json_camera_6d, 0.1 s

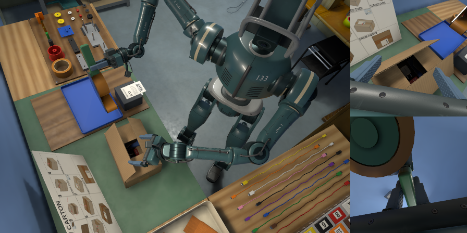R -350 -209 1116, -84 42 -33, 50 38 -78, 22. L -159 139 1108, -81 4 58, 31 -82 49, 110. Base. Camera 1268, 11 -48 -87
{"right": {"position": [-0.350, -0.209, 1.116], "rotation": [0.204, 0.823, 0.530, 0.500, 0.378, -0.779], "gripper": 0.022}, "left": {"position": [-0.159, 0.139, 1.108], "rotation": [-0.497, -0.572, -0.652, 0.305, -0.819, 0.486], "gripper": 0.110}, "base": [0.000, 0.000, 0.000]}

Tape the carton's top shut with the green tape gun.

{"right": {"position": [-0.350, -0.209, 1.115], "rotation": [0.204, 0.826, 0.526, 0.500, 0.374, -0.781], "gripper": 0.000}, "left": {"position": [-0.159, 0.139, 1.108], "rotation": [-0.498, -0.573, -0.651, 0.305, -0.818, 0.487], "gripper": 0.110}, "base": [0.013, 0.020, -0.042]}
